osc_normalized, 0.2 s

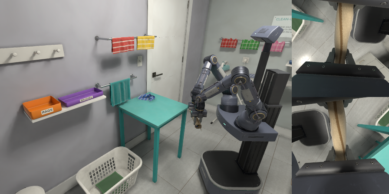R 414 -20 83, -1 0 -100, 100 -2 -1, 29. L 418 98 82, 0 0 -100, -100 2 0, 30. Base. Camera 822 1215 796, 1 -92 -40, -100 -1 1

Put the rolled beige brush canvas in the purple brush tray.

[0.000, 0.000, 0.000, 0.000, 0.000, 0.000, 0.54, 0.000, 0.000, 0.000, 0.000, 0.000, 0.000, 0.52, 0.033, 0.037, -0.026]
